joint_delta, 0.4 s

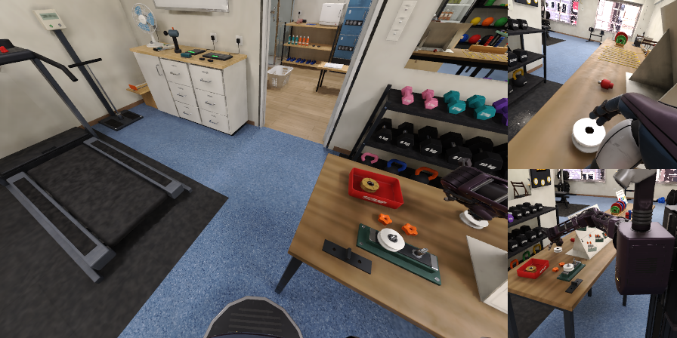R joints 93 71 -122 68 -132 70 -32, 455 -645 60, 39 -32 -86, -54 -84 7, 74, tips 13 -4 104, 20 83 106, 6 82 105, -9 34 55, -18 32 50. Torso joints 655. Base. Camera 130 2 526, 68 5 -73, 7 -100 0

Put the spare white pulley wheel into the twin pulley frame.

R445450513330580479469499t500500500i500500500m500500500r500500500l500500500 B500500500
